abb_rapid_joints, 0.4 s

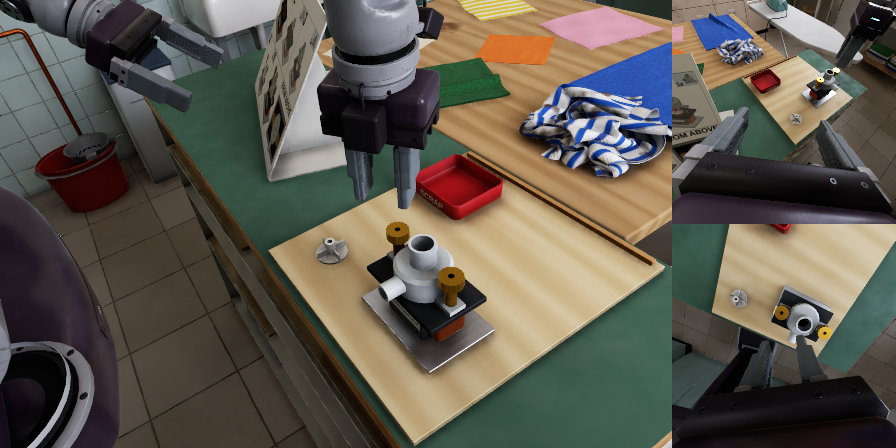R joints 4 22 -1 116 6 41 145, 429 -197 1091, 4 7 -100, 44 -90 -5, 35. L joints 15 -5 24 136 97 49 25, 389 102 1147, 54 -63 -56, -80 -60 -9, 94. Torso joints 782. Base. Camera 166 -499 1393, 42 64 -65, 76 -63 -14
T_ROB_R: MoveAbsJ [3.7,22.2,-1.4,116.1,6.4,41.2,145.4], vmax, fine, tool0;
T_ROB_R: g_MoveTo 34.9;
T_ROB_L: MoveAbsJ [14.8,-5.3,23.8,136.4,96.7,49.0,24.6], vmax, fine, tool0;
T_ROB_L: g_MoveTo 94.0;
Set_torso [781.5];
Set_base [0.0,0.0,0.0];

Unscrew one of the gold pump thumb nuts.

T_ROB_R: MoveAbsJ [-1.5,30.2,-0.9,109.0,0.2,41.8,167.9], vmax, fine, tool0;
T_ROB_L: MoveAbsJ [14.9,-5.4,23.8,136.5,96.5,49.1,24.6], vmax, fine, tool0;
Set_base [0.1,0.0,0.0];
